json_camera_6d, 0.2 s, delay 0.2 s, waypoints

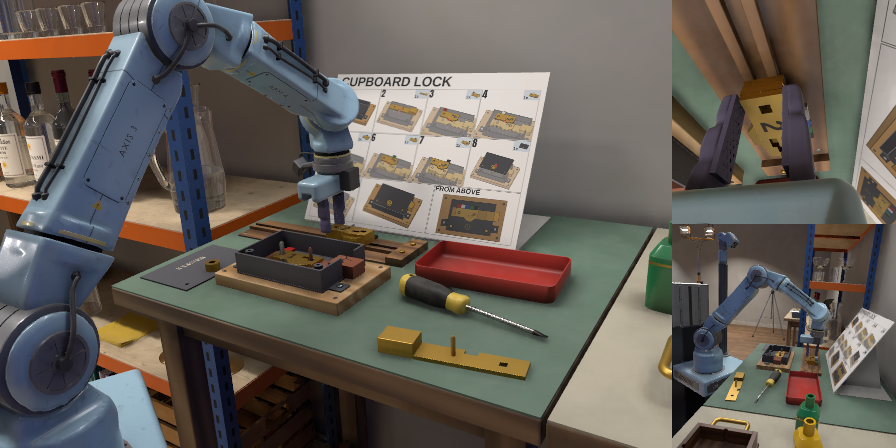R 3 -8 1075, 8 95 31, 58 -30 76, 30. Base. Camera 375, -7 -94 -32
{"arm": {"position": [0.003, -0.008, 1.075], "rotation": [-0.813, -0.125, 0.569, 0.578, -0.298, 0.760], "gripper": 0.030}, "base": [0.000, 0.000, 0.000]}

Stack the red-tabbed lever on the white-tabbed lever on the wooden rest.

{"arm": {"position": [0.002, -0.010, 1.074], "rotation": [-0.813, -0.127, 0.569, 0.578, -0.301, 0.758], "gripper": 0.035}, "base": [0.000, 0.000, 0.000]}
